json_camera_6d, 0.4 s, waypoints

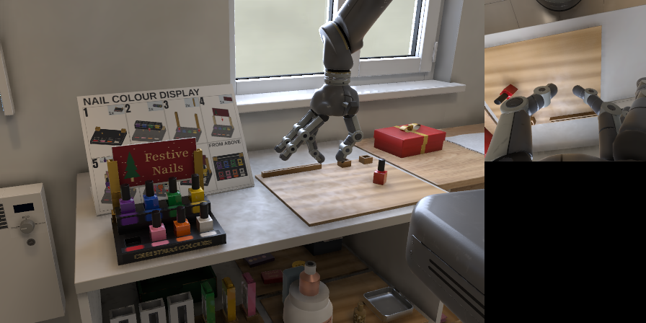R 219 -18 1017, -1 94 35, -99 4 -14, 28, tips 0 -27 175, 30 124 157, 0 24 178, -30 123 158. Camera 1260, -1 -94 -34
{"arm": {"position": [0.219, -0.018, 1.017], "rotation": [0.145, 0.343, -0.928, -0.989, 0.042, -0.139], "gripper": 0.028, "thumb": [0.000, -0.027, 0.175], "index": [0.030, 0.124, 0.157], "middle": [0.000, 0.024, 0.178], "ring": [-0.030, 0.123, 0.158]}}

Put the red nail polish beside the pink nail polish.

{"arm": {"position": [0.348, -0.039, 1.086], "rotation": [-0.069, 0.345, -0.936, -0.998, -0.018, 0.067], "gripper": 0.028, "thumb": [0.000, -0.027, 0.175], "index": [0.030, 0.124, 0.158], "middle": [0.000, 0.025, 0.178], "ring": [-0.030, 0.125, 0.157]}}
